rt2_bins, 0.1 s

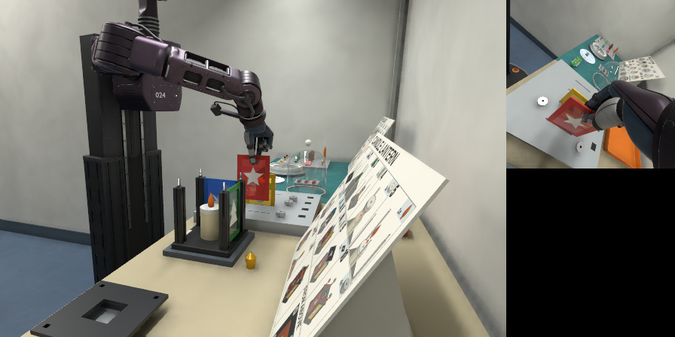R 490 -55 142, 0 0 -100, -22 98 0, 0, tips 12 35 104, 20 43 105, 6 45 105, -8 33 53, -18 33 48. Base. Camera 920 -757 287, -51 83 -20, 85 53 2

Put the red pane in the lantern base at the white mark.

0 126 119 144 130 127 110 255 128 128 128 128 128 128 128 128 128 128 128 128 128 128 128 128 128 128
